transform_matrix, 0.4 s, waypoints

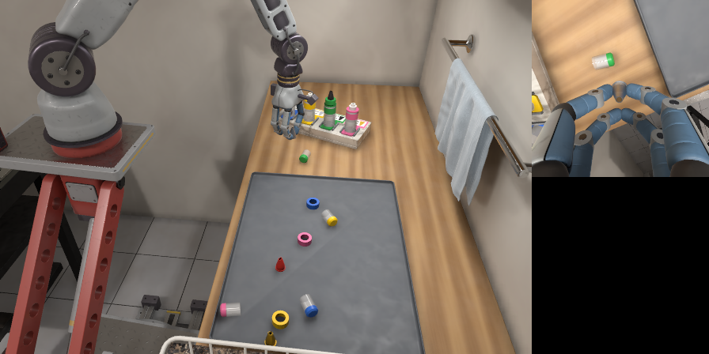R 468 -439 103, 0 0 -100, -92 38 0, 13, tips 18 -15 146, 18 14 146, -18 6 146, -18 -4 146. Base. Camera -582 -596 739, 78 17 -60, 20 -98 -1
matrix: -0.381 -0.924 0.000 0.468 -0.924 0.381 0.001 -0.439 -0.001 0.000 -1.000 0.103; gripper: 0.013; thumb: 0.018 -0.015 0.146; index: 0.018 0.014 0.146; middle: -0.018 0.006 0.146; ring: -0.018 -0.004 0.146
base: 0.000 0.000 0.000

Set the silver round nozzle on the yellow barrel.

matrix: -0.142 -0.990 0.001 0.600 -0.990 0.142 0.002 -0.457 -0.002 -0.001 -1.000 0.150; gripper: 0.000; thumb: 0.018 -0.004 0.142; index: 0.018 -0.003 0.139; middle: -0.018 -0.009 0.138; ring: -0.018 0.012 0.137
